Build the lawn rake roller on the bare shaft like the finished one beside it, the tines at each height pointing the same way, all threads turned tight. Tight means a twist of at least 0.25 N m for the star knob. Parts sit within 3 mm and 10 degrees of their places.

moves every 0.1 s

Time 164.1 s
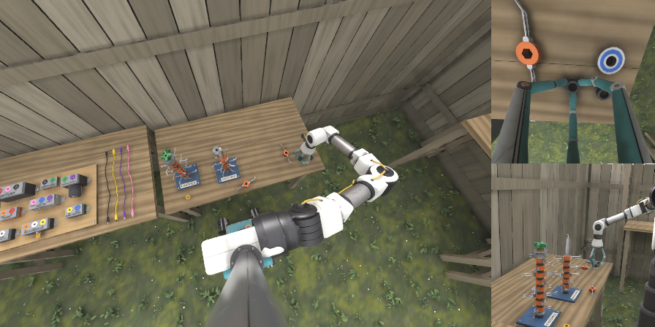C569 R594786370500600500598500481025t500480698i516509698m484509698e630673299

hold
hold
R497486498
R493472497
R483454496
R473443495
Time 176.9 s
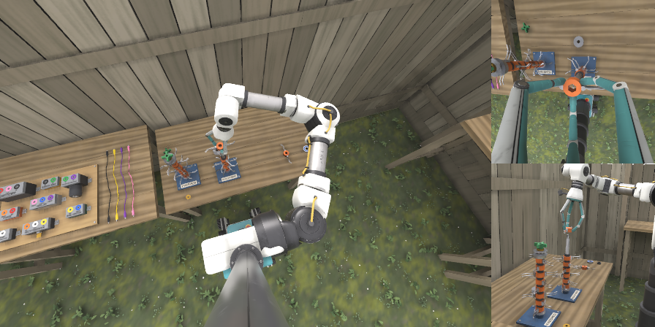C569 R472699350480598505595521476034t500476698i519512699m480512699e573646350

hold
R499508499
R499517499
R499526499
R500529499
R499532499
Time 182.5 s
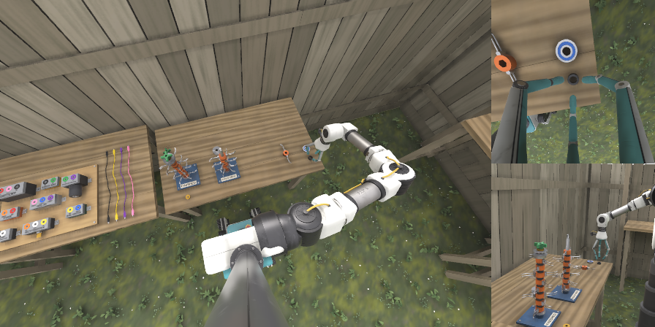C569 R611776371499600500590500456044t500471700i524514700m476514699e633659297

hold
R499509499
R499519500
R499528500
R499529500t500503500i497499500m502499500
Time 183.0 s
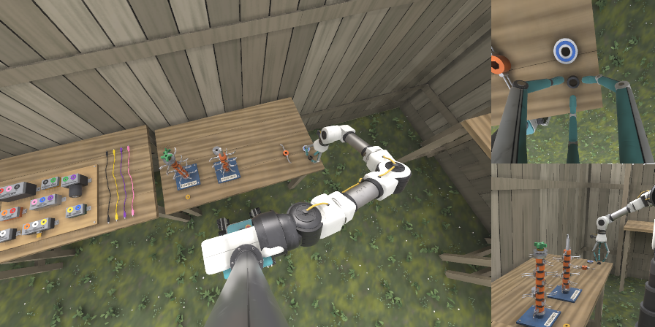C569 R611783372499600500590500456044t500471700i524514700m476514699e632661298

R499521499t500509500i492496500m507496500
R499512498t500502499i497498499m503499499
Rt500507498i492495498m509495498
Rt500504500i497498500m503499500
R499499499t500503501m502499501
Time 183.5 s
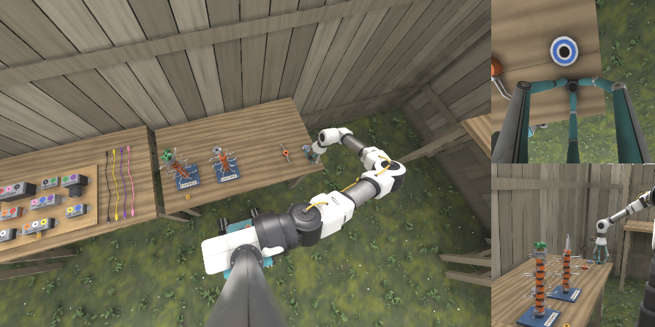C569 R611787372500600500590500456028t500479699i517510699m483510699e631663300

Rt500499500i499499500m501499500
Rt500503498i494496497m507495497
Rt500508497i489493496m512493496
Rt500510497i489494496m512494496
hold
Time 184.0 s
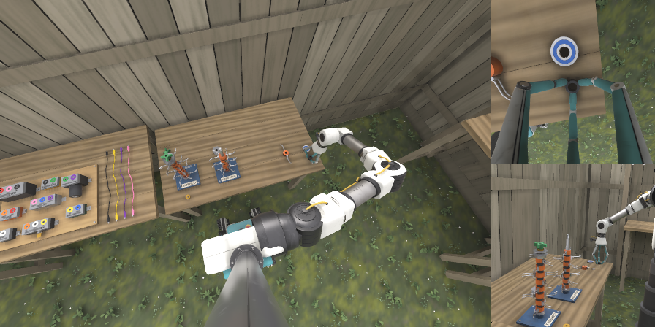C569 R611787372500600500590500456025t500480698i516509698m484509698e631663300

R498492499
R495481498t500508498i490493497
R488467497
R477454495
R466447494
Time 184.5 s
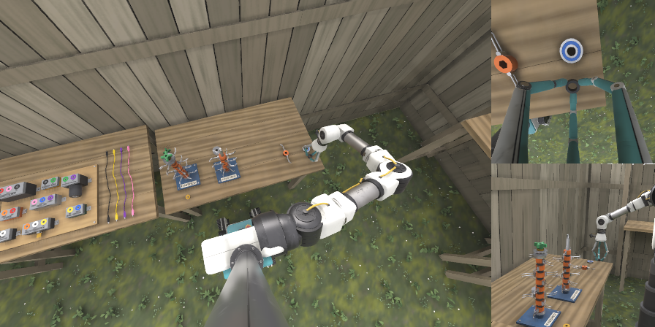C569 R608780371500600500590501456025t500480698i516509699m484510698e633661298

R457445493
R451447491
R447449491
R445451490
R443453490i489493496m510493496e496495511
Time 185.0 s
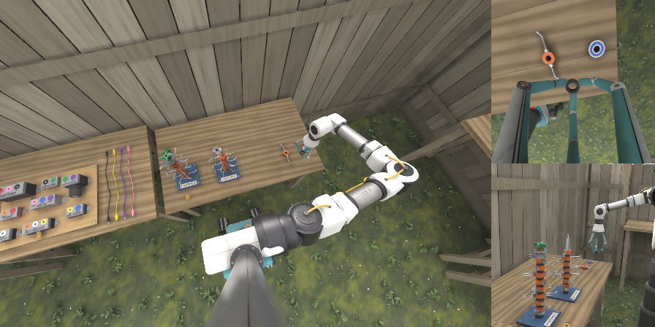C569 R589759369500600500590501456025t500480698i516509699m484510698e634657297

R442455490
R441457490
R440458489
R440459489
R439460489
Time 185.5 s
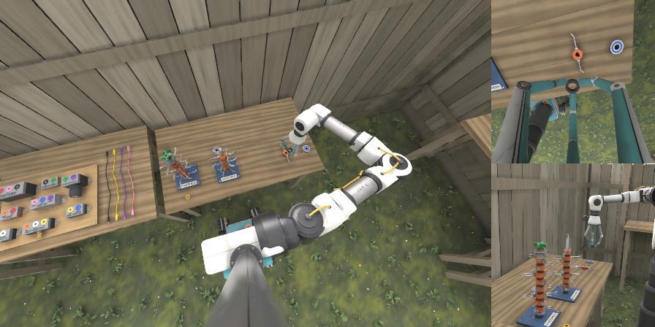C569 R564741365500600500590500456025t500480698i516509698m484509698e630656304

R438461489
R437462489e474498537
R437463489
R437463489
R437464489
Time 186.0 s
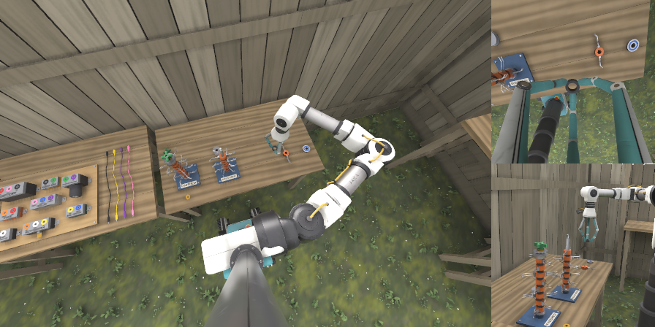C569 R540727361500600500590500456025t500480698i516509698m484509698e620656319

R436465489
R436466489
R435466489
R435467488e449490538
R434468488e446488536
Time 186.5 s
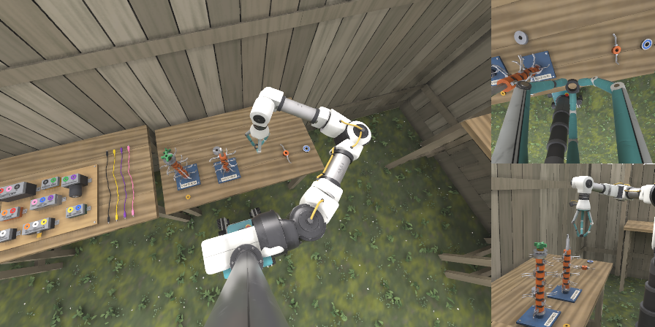C569 R517715357500600500590500456025t500480698i516509698m484509698e602654336

R434469488e443486533
R434470488e443485529
R433472488
R433474488
R432477488
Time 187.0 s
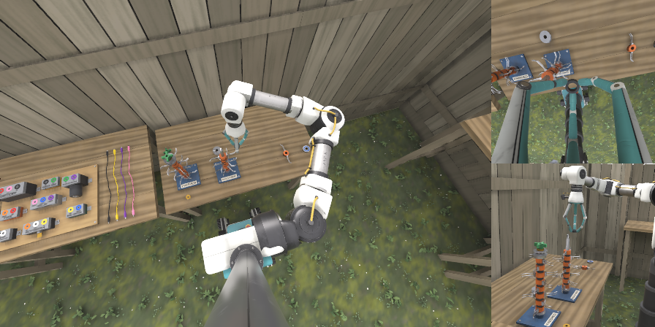C569 R489704353500600500590500456025t500480698i516509698m484509698e578649348

R437482488
R445489489
R461494492
R477498495
hold
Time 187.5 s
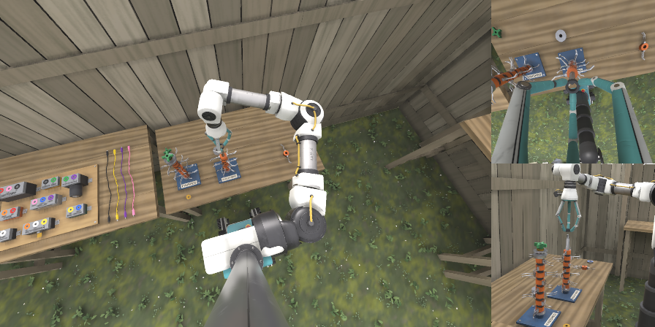C569 R472700350500600500590500456025t500480698i516509698m484509698e559646353

hold
R499499498
hold
hold
R500505498
R501513497
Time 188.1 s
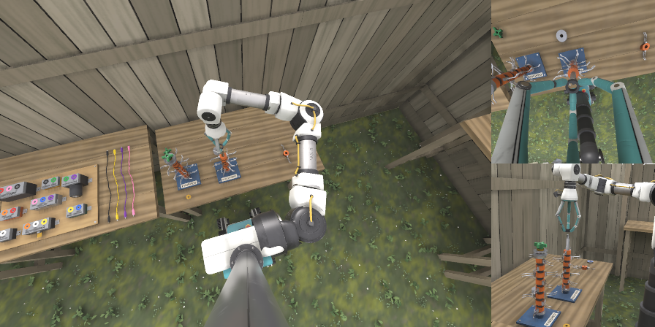C569 R472701350499600500590500456025t500480698i516509698m484509698e559646353

R501521497i490492496m510494497
R500526498
R500528498
R499531498
R499534498
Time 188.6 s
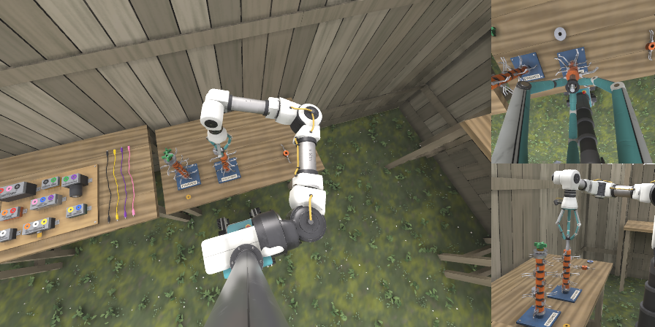C569 R472712350500600500590500456025t500480698i516508698m484509698e560651353

R499538498
R499535499
R499530499t500506498i492495497m507496497
R499519499t500502499i497498499m503499499
R500511498t500499500i501500500m499500500
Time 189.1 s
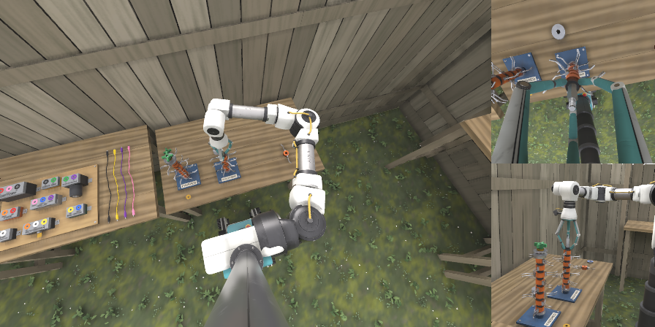C569 R472724350500600500590500456026t500479698i517508698m484509698e560658352

Rt500499500i501501500m499500500
Rt500498500i502501500m498501500
R499499499t500498500i502501500m498501500
Rt500495500i505503500m495503500
Rt500496501i505504501m494503501
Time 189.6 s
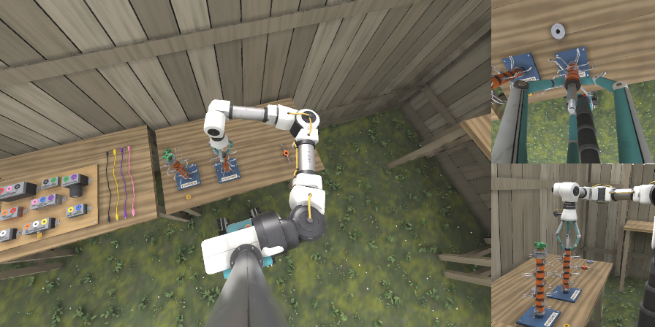C569 R472725350500600500590500456036t500474698i521511699m480512698e561658352

Rm495503501
Rt500499501i502502501
hold
Rt500499500
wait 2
R504490502e505500501
R512482506t500498500i503502500m497502500
R527477515500500499500t500496500i504503500m496503500
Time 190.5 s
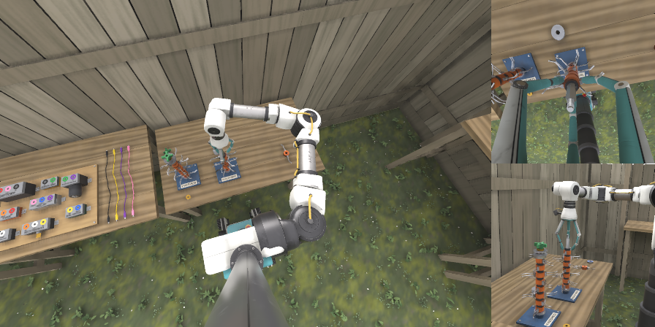C569 R473723350499600500590500456043t500471699i524514700m476514699e562657352

R542480523
R553492526500501499500
R560506524500502500500
R562518521500503500500
R563525519500504500500
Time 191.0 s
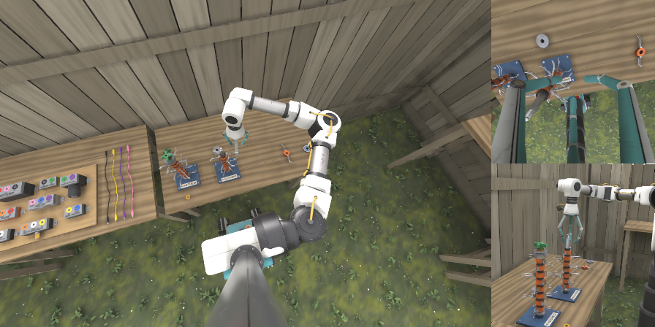C569 R493719359500600500589500454052t500468699i528516700m472516699e581655347

R562529517500505499500
R561532516500506499500
R560533515501506499500
R560534514501507500500e547507468
R560535514501507500500
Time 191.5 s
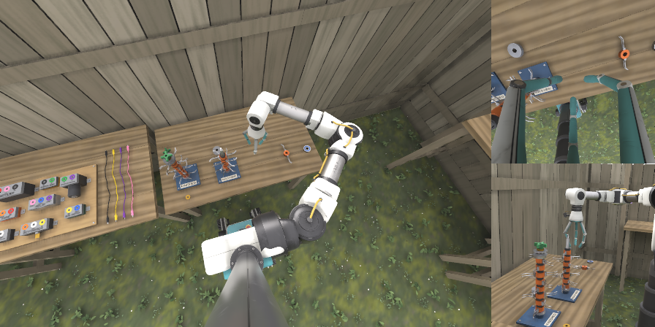C569 R515730366500600500586500448052t500468699i528516700m472516699e601660336

R559536513500507500500
R559538513500507499500
R558538513500507499500
R558539513500507500500
R558539512501507500500
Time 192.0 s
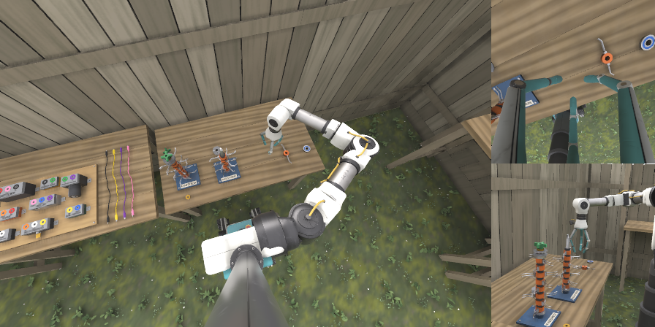C569 R540748372500600499580500440052t500468699i528516700m472516699e614663325

R557540512501506500500
R556541512501506499500
R554543511500505499500
R551544510500505500500
R542541508
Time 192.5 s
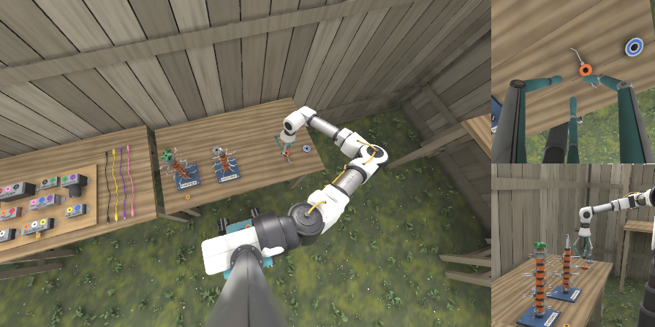C569 R562765377500600499575499433052t500468699i528516700m472516699e621666316

R531535505501502500500
R518523503
R509512501
hold
hold
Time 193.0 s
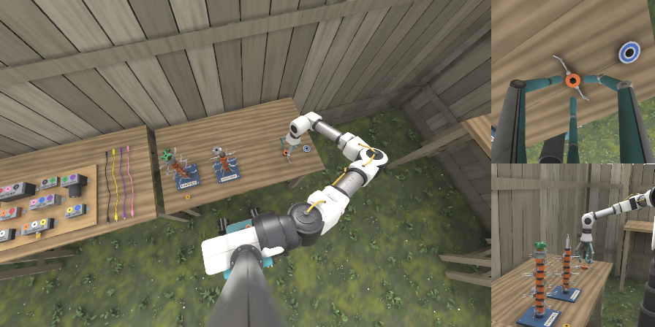C569 R570774379500600500573500432052t500468699i528516700m472516699e622668314

hold
hold
R499505498
R498512498e496502505
R498520498e495506505
R498524499e493507507
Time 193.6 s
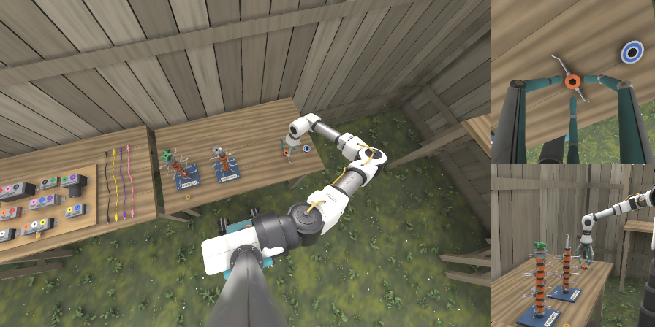C569 R570777379500600500573500432052t500468699i528516700m472516699e621668315

R499524499e494511504
R499521498t500503500i497498500m502498500e494510504
R500514499t500508500i492495500m507496500
R499507499t500502500i497498500m502499500
Rt500506499i492495498m508495498
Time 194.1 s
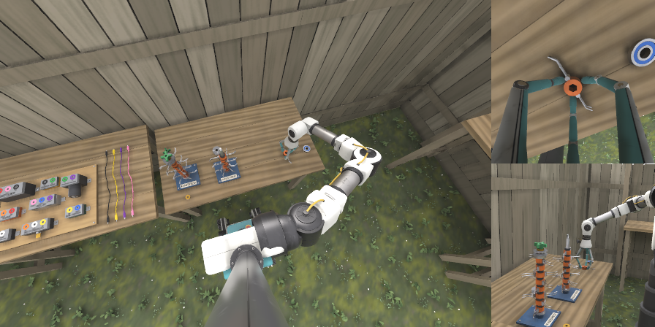C569 R570785379500600500573500432042t500473699i523513700m476514699e619671317

Rt500504500i497498500m503498500
Ri497498500m503498500
Rt500500501
Rt500504499i493496498m507496498
Rt500508497i488493496m512493496
R499497498t500510496i486492495m513493495
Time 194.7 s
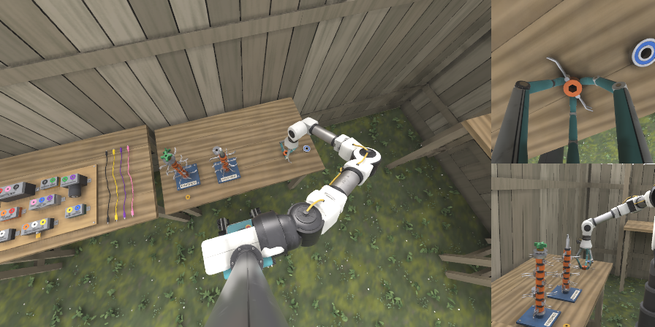C569 R570786379500600500573500432034t500476699i519511699m480512699e619671317

R497487498m513493496
R494474497500501500500
R486457495500502500500
R477445492500503500500
R468439490500505500500
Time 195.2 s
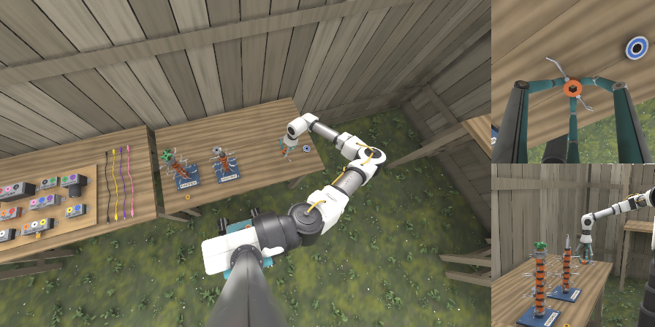C569 R565773378500600500572500430033t500476698i519511699m480512699e621668316

R461439488500506500500
R457440486499508500500
R454442485499508499500
R451444484499509499500
R449446483500509500500e485489519
